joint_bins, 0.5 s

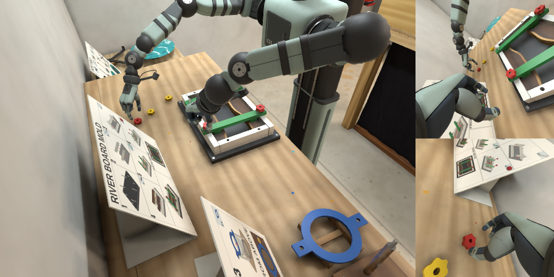R joints 102 16 41 55 13 -27 -68, 673 -121 55, 0 1 -100, 70 72 1, 29, tips 13 11 104, 13 68 105, 5 37 63, -8 34 56. L joints 135 48 38 103 27 -33 -93, 499 198 170, 0 -1 -100, -35 94 -1, 24, tips 13 -14 105, 12 -65 106, 5 -37 62, -8 -34 55. Torso joints 743. Base. Camera 670 763 681, -22 -69 -69, -92 37 -7

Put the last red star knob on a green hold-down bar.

115 127 127 120 120 132 126 89 128 129 128 128 127 128 128 128 128 128 128 128 128 128 128 127 128 128 128 77 128 128 128 128 128 128 128 128 128 128 128 128 128 128 128 128
